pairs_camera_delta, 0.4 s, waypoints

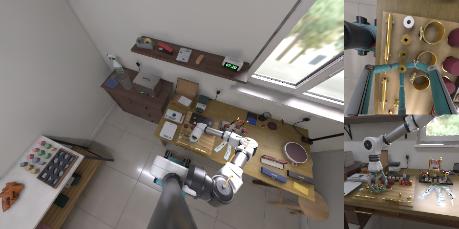R 204 286 1218, 0 43 90, 70 -65 31, 19, tips 0 -14 198, 14 9 199, -14 9 199. Base. Camera 1256, 0 -42 -91

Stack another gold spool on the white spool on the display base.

position x=+38 y=-52 z=-29 grip=-15 thumb thumb_x=+0 thumb_y=+21 thumb_z=-8 index index_x=-26 index_y=-17 index_z=-12 middle middle_x=+26 middle_y=-18 middle_z=-12
